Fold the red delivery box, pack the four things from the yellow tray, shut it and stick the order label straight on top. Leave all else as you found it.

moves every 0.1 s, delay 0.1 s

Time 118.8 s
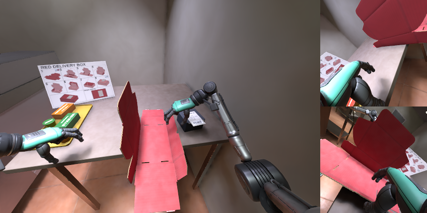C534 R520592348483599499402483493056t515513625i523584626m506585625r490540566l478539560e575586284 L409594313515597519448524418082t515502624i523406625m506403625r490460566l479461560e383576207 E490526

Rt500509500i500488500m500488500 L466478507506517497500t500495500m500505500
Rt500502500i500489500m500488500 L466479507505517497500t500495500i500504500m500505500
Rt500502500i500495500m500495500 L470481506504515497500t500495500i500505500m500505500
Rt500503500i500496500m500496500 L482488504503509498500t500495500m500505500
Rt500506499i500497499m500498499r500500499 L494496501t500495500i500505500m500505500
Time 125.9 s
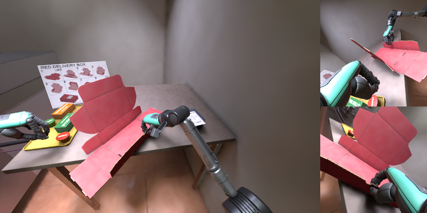C534 R488601339486598511422483560000t516549621i523560625m508561624r490543556l478542551e563601268 L392583317526594522428534439000t515460623i523452625m506452625r490459560l478459555e381572218 E490526

R499500500500501500500
R493500501500508500500e496500502
R486500501500515500500e494499504
R484499500500518500500e490499503
R486499498500517500500e491498503
R491500498500512500500t505528483e496498504
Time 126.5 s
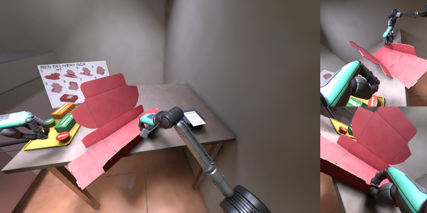C535 R483601339488598513436483575000t515549621i523559625m508561624r490543556l478542551e560601269 L392583317526594522428534439000t515460623i524453625m506452625r490459560l478459555e381572218 E490526

R496501499500507500500e502497505
R499502500
R500503500
hold
R500502499
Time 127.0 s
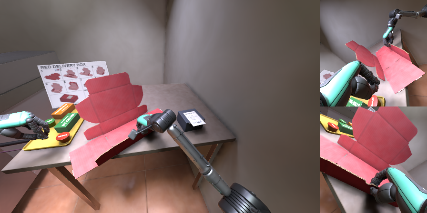C535 R481602339490598514443483580000t516549621i523559625m508561624r490543556l478542551e560601270 L392583317526594522428534439000t515460623i524453625m506452625r490459560l478459555e381572218 E490526

Rm498482490
hold
R500500501500499500500
R500502503500495499500
R500505505500491499500
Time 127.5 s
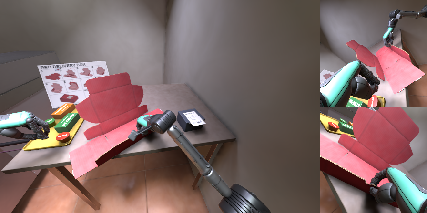C534 R481602339489598514442482579000t516549621i524559625m511561623r490543556l478542551e561600270 L392583317526594522428534439000t515460623i524453625m506452625r490459560l478459555e381572218 E490526

R500508505500491500500
R501510504499494500500
R501511503499497499500t504527484i497481491m494482490
R501512503
R502513502m497483491
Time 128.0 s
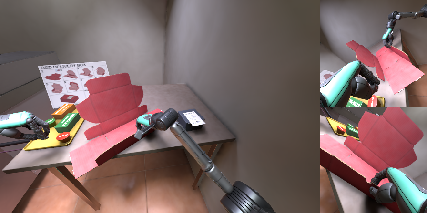C534 R480603341487598514433481572000t517549621i524560625m508561623r490543556l478542551e562599272 L392583317526594522428535439000t515460623i524453625m506452625r490459560l478459555e381572219 E490526

R502513502t504530480i495482492m505486493
hold
hold
hold
Rt503527483i498479492
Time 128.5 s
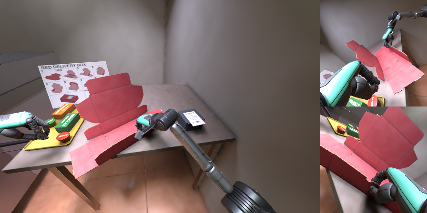C534 R480603341487598514433481572000t518552619i523562625m507563623r490543556l478542551e562600272 L392583317526594522428535439000t515460623i524453625m506452625r490459560l478459555e381572219 E490526

R502512501
Le503504503
R502513500 Le509514510
R501514500 Le516523516
Le520526520
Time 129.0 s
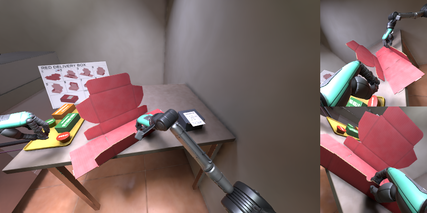C534 R481603341487598515433480572000t518552619i525563625m507563624r490543556l478542551e563600272 L392583317526594522428535440000t515460623i524453625m506452625r490459560l478459555e383575221 E490526

Le522524523
L499501502e523522524
Le524519525
L499501501e524515525
Le517509518
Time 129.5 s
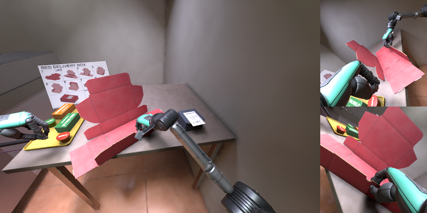C534 R481603341487598515433480572000t518552619i525563625m507563624r490543556l478542551e563600271 L392583317527594523428535439000t515460623i524453625m506452625r490459560l478459555e396588234 E490526

hold
hold
L522502498498497502500e500506484
L545505494496494504500e506515475
L558506491495492504500
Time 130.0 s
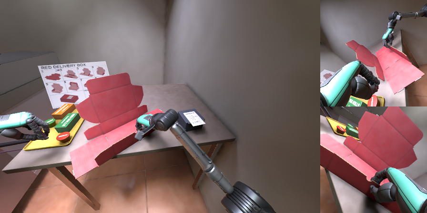C534 R481603341487598515433480572000t518553619i525563625m507563624r490543556l478542551e563600271 L397583316524595522429532437000t515460623i524453625m506452625r490459560l478459555e399592231 E490526

L558505491495491503500
L556505491495491503500
L556506491495492504500
L556506492495492503500e515511493
R502514500 L556506492496492503500e515510497
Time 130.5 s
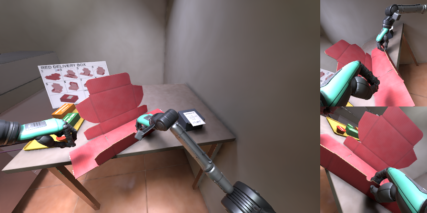C534 R481603341487598515433480572000t518553619i525563625m507563624r490543556l478542551e562600271 L426586311514598516438521425000t515460623i524453625m506452625r490459560l478459555e407599224 E490526

L554506492496492503500e514508500
L550508492496492503500e513507501
L541512494498491501500
R501515500 L530517496501489500500
L516522498503488499500
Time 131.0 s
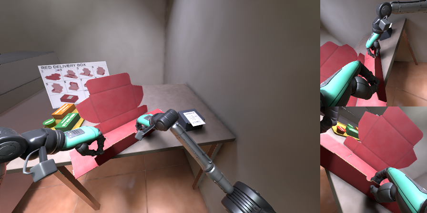C534 R481603341487598515433480572000t519553619i526563625m507563624r490543556l478542551e563600271 L449590306508599513448515416000t515460623i524453625m506452625r490459560l478459555e412603223 E490526

L506526499505488498500
L499526500506489497500
L495523501506491497500
L489516503505495498500
L484510505503499499500
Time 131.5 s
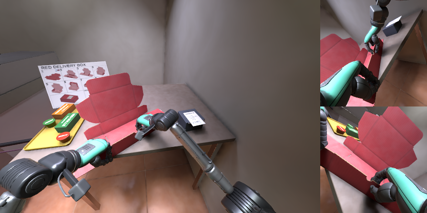C534 R480603341487598515433480572000t519553619i526563625m507563624r490543556l478542551e562600271 L452602306508597523468525409000t515460623i524452625m506452625r490459560l478459555e419606204 E490526

L480505507502503499500
L479502510502505499500
L481501514502506499500i500498500
L483500518502507499500
L486500521502507499500
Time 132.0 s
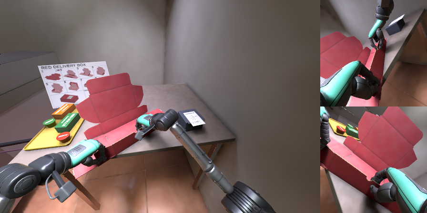C534 R480603341487598515433480572000t519553619i526563625m507564624r490543556l478542551e562600271 L443604310512596527462529412000t515460623i523452625m506452625r490459560l478459555e414603205 E490526

L489500522502506499500
L494501524502506499500
L498501523501506499500
L500501516
hold
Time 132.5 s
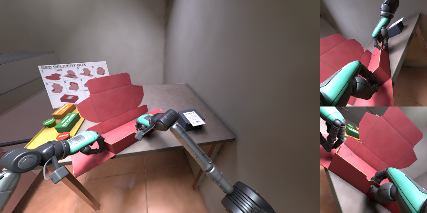C534 R480603341487598515433480572000t519553619i526563626m507564624r490543556l478542551e563600271 L440603321516595528453533418000t515461623i523453625m506453624r490459560l478459555e410602214 E490526

L501501502500500500500
hold
hold
L503502511501503499500
L507502520501506499500
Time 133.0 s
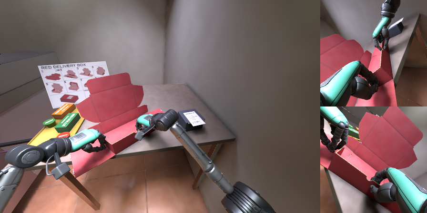C534 R480603341487598515433480572000t519553619i526563626m507564624r490543556l478542551e563600271 L440603321516594529452533418000t515461623i523453625m505453625r490459560l478459555e410602215 E490526

L511501523501508499500
L514501520501508499500
L517501515501509499500e506501520
L519501512501509499500e507501517
L520501508501508499500
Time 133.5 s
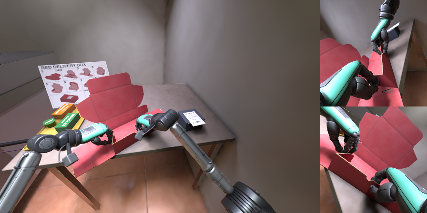C534 R481603341487598515433480572000t519553619i526563626m507564624r490543556l478542551e563600271 L447604330522594528442535427000t514461623i523453624m506452625r490459560l478459555e412602226 E490526

L520501505501507499500
L519500501501507499500i501497501
L517501499500506499500
L513501499500505500500
L509501500500503500500
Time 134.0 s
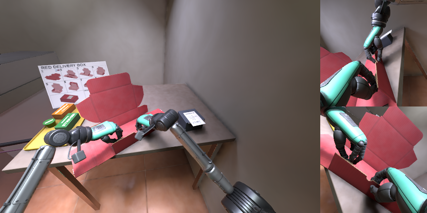C534 R481603341487598515433480572000t519553619i526563625m507563624r490543556l478542551e563600271 L456604331526593526434537435000t514461623i523453625m506452625r490459560l478459555e413602230 E490526

L505501500
L502501500t500497499
L496501501499498500500i502495501
L489501501499495500500
L481501501499492501500
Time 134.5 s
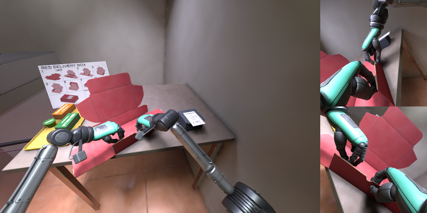C534 R481603341487598515433480572000t519552620i525563625m507563624r490543556l478542551e563600271 L456603331527593526434537435000t514461623i523453625m506452625r490459560l478459555e413602229 E490526

L475500501499490501500
L474497497499490501500
L475495492499490501500
L476491488501492500500
L475488485504496497500e497501477
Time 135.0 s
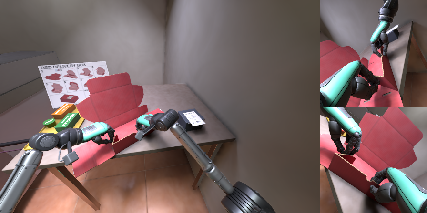C534 R481603341487598515433480572000t519552620i525563625m507563624r490543556l478542551e563600271 L444602328521593529445536425000t514461623i524453625m506452625r490459560l478459555e409601222 E490526

L471485482508501494500e498501473
L470485482510504492500i500498500
L480490489508504495500
L492496497503502498500
hold
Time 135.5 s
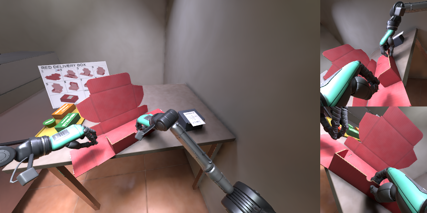C534 R481603341487598515433480572000t519552620i525563625m507563624r490543556l478542551e563600272 L433595321530586540447550431000t514461623i523453625m506452625r490459560l478459555e409602212 E490526

hold
hold
hold
L500502503
L499502504
hold
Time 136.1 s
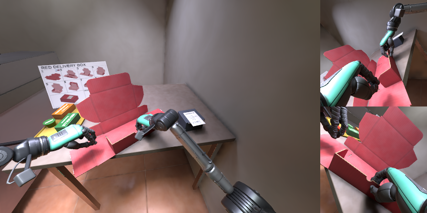C534 R480603341487598515433480572000t519552620i525563625m507563624r490543556l478542551e562600271 L432595321530587540447550431000t514461623i523453625m506452625r490459560l478459555e409601212 E490526

hold
hold
Le506503501
Le517509506
Le526513510
Le529514513
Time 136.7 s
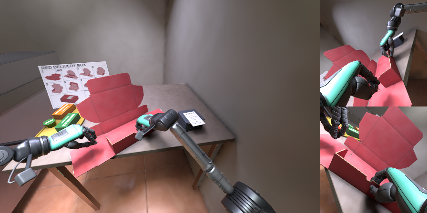C534 R481603341487598515433480572000t519552620i525563625m507563624r490543556l478542551e563600271 L432595321530587540447550431000t514461623i523453625m506452625r490459560l478459555e412603214 E490526

L500501502e529511513
Le521507510
L500501501
hold
hold
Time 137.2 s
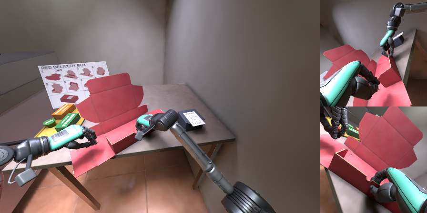C534 R480603341487598515433480572000t519552620i525563625m507563624r490543556l478542551e563600271 L432595321530587540447550431000t514461623i523453625m506452625r490459560l478459555e423608219 E490526

hold
L477507505506500495500
L454513508511501491500
L443517511513501489500
L445515516512501491500
L451514524508500494500
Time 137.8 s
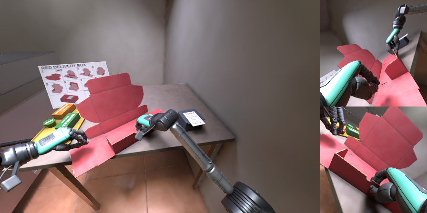C534 R481603341487598515433480572000t519552620i525563625m507563624r490543556l478542551e563600272 L418599324539578549452563439000t514461623i523453625m506452625r490459560l478459555e422607220 E490526

L457513532505500496500
L466512535
L476511534
L491510529
L504511523
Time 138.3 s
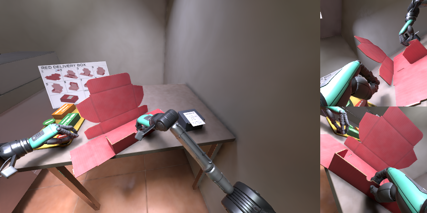C534 R481603341487598515433480572000t519552620i525563625m507563624r490543556l478542551e563600271 L399604338545570556457572445000t514461623i523453625m506452625r490459560l478459555e413600235 E490526

L513511518
L516510514499499500500
L517508509497499497500
L516507503494500495500
L516505496492500491500
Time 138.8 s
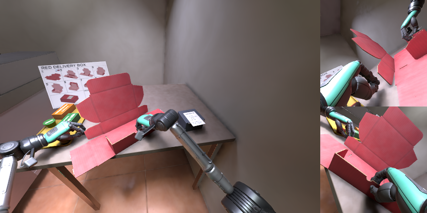C534 R480603341487598515433480572000t519553620i526563625m507563624r490543556l478542551e563600271 L405609347546571554458571443000t514461623i523453625m506452625r490459560l478459555e416599240 E490526

L515503490490500489500
L515502486491499490500e512511487
L516502485494498493500
L517503485497496497500
L518501486499496500500
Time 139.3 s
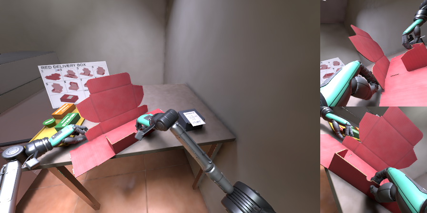C534 R481603341487598515433480572000t519553620i526563625m507563624r490543556l478542551e563600271 L413610340555570546470568433000t514461623i523453625m506452625r490459560l478459555e422605233 E490526

L520501488501495502500e513510473
L522501492502495504500e508508471
L524500496503495506500e504505472
L524499500504495506500e503504477
L524498504504494506500e506503483
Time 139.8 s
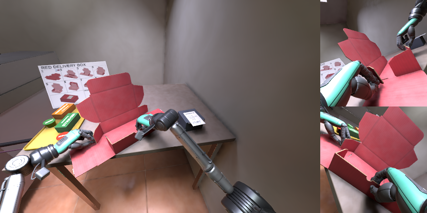C534 R481603341487598515433480572000t519552620i525563625m507563624r490543556l478542551e563600271 L424610335546571553472568433000t514461623i523453625m506452625r490459560l478459555e426608220 E490526

L522498508504493507500e505502488
L520496514504491507500e502501491
L517496517503490507500e499500495
L514497520502488505500e500500500
L511498522501487504500e504500504
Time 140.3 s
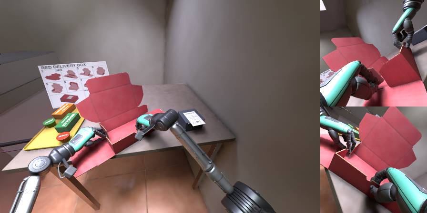C534 R481603341487598515433480572000t519552620i525563625m507563624r490543556l478542551e563600271 L434608341529572563474569433000t514461623i523453625m506452625r490459560l478459555e427609216 E490526

L508499523501487502500e508501509
L506499522501488501500e512502512
L503501521500489500500e514503513
L500501519500490500500e514502513
L499501515500493500500e513501510
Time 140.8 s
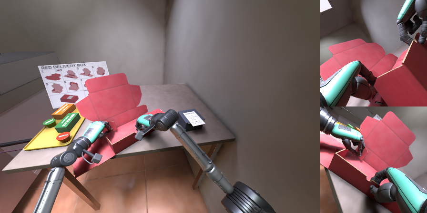C534 R480603341487598515433480572000t519553620i526563625m507563624r490543556l478542551e562600271 L436607351513572568487569429000t514461623i523453625m505452624r490459560l478459555e433610221 E490526

L499501509500495500500e510501506
Le504500502
L499502499500501500500
L499501492500506500500
L498501485499510500500
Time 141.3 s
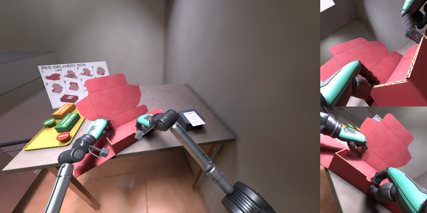C534 R480603341487598515433480572000t519553620i526563625m507563624r490543556l478542551e562600271 L436607353510572569490570429000t514461623i523453625m506452625r490459560l478459555e432610221 E490526

L496502480499513499500e458490481
L494503477499515498500
L490504476499516496500
L485503476498516496500
L479499474499516497500
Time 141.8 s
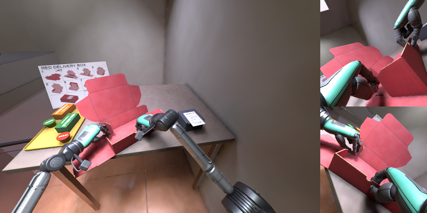C534 R480603341487598515433480572000t519553620i525563625m507563624r490543556l478542551e563600271 L434608341528572564475569432000t514461623i523453625m506452625r490459560l478459555e410602212 E490526

L475491471501516499500
L471484467503517501500
L470480467504516503500
L479486478503511503500t500497499
L491495492
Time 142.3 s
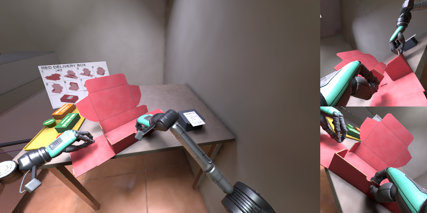C534 R481603341487598515433480572000t519553620i525563625m507563624r490543556l478542551e563600271 L421602325543570557458571444000t514461623i523453625m506452625r490459560l478459555e402597205 E490526

hold
hold
L481491511498498501500
L463481521496496502500t500496500i500499500
L455478530496496502500
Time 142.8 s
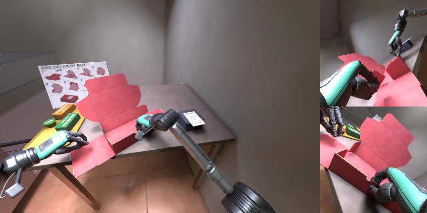C534 R480603341487598515433480572000t519553620i526563625m507563624r490543556l478542551e562600272 L418600325543571556456570444000t514461623i523453625m506452625r490459560l478459555e401596207 E490526

L459484535497497501500
L463488541
L466491545
L470494547
L477496546500500501500t500497499
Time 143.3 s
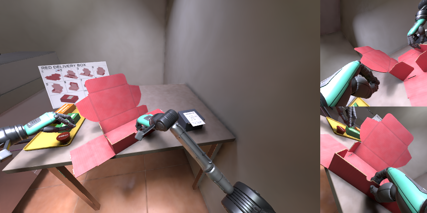C534 R480603341487598515433480572000t519553620i525563625m507563624r490543556l478542551e563600271 L395591345540574554457567440000t514460624i523453625m506451625r490459560l478459555e393585234 E490526

L490498541500502501500
L504499535500504500500
L516501531500505500500i501498500
L523501528500505500500
L526501523500505501500
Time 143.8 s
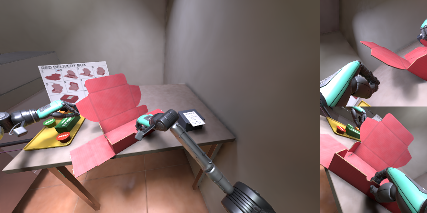C534 R481603341487598515433480572000t519553620i525563625m507563624r490543556l478542551e563600271 L394590362543574552454567442000t514460624i523453625m506451625r490459560l478459555e397577252 E490526

L526501518500505501500
L524500509500504500500
L522499499
L519499490500501500500
L518498484e493518475
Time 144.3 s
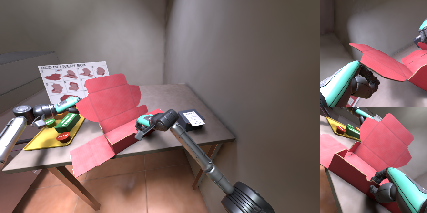C534 R480603341487598515433480572000t519553620i526563625m507563624r490543556l478542551e562600271 L408589368546574549449567446000t514460624i523453625m506451625r490459560l478459555e401578256 E490526

L517498482
L518499481
L517498483
L515499484
L513500486
